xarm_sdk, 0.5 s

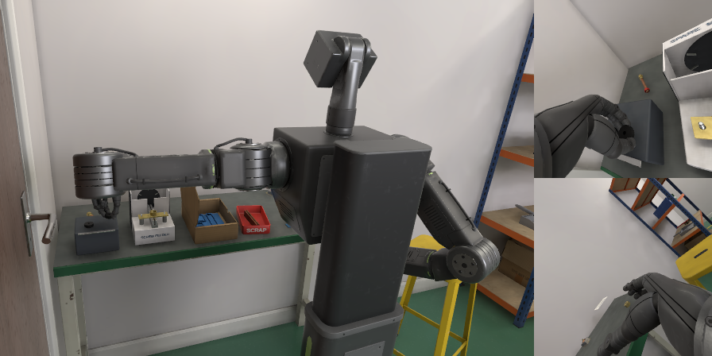R 288 -261 90, 96 28 6, 28 -96 4, 81, tips 13 -10 103, 18 89 104, 3 90 105, -11 90 102, -24 88 86. L 462 492 111, 0 0 -100, -77 -64 0, 17, tips 13 -25 104, 20 -54 105, 6 -56 104, -8 -34 51, -17 -33 46. Base. Camera -691 529 653, 85 -40 -34, -40 -91 8
right.set_servo_cartesian([288.4, -261.0, 89.8, 36.8, -86.1, 159.3])
right.set_gripper_position(850)
right.move_thumb(12.6, -10.4, 103.3)
right.move_index(17.7, 89.0, 104.3)
right.move_middle(3.3, 89.7, 105.3)
right.move_ring(-10.5, 89.9, 102.2)
right.move_little(-23.6, 87.9, 85.7)
left.set_servo_cartesian([462.5, 492.1, 111.5, -179.8, -0.1, -50.3])
left.set_gripper_position(180)
left.move_thumb(13.1, -24.9, 104.0)
left.move_index(19.9, -53.5, 104.7)
left.move_middle(5.7, -55.6, 104.4)
left.move_ring(-8.2, -33.5, 51.2)
left.move_little(-17.2, -32.6, 46.3)
base.move(0.0, 0.0, 0.0)

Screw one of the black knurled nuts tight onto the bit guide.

right.set_servo_cartesian([288.3, -261.2, 89.8, 34.9, -86.1, 161.3])
right.move_index(17.8, 89.0, 104.3)
right.move_ring(-10.6, 89.9, 102.2)
left.set_servo_cartesian([476.7, 387.5, 144.7, -179.9, 0.1, -89.2])
left.set_gripper_position(22)
left.move_thumb(14.5, -40.6, 98.6)
left.move_index(18.6, -45.2, 102.2)
left.move_middle(5.3, -46.9, 101.2)
left.move_ring(-8.2, -33.9, 48.2)
left.move_little(-17.3, -32.6, 44.6)
base.move(0.0, -0.1, 0.0)
